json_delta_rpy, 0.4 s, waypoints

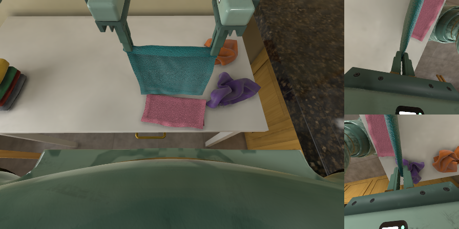R 429 -112 1041, -1 -1 -100, 100 0 -1, 9. L 439 117 1043, 0 0 -100, -100 1 0, 5. Base. Head 0 69. Camera 145 0 1291, 36 0 -93, 0 -100 0

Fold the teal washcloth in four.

{"right": {"position": {"x": 32.3, "y": -0.1, "z": -11.5}, "rotation": {"roll": 0.5, "pitch": -0.5, "yaw": 0.5}, "grip": 0.05}, "left": {"position": {"x": 31.8, "y": 0.1, "z": -11.4}, "rotation": {"roll": -0.5, "pitch": -0.5, "yaw": 0.0}, "grip": 0.04}, "base": {"forward": 0.0, "left": -0.1, "turn_left": 0.0}}
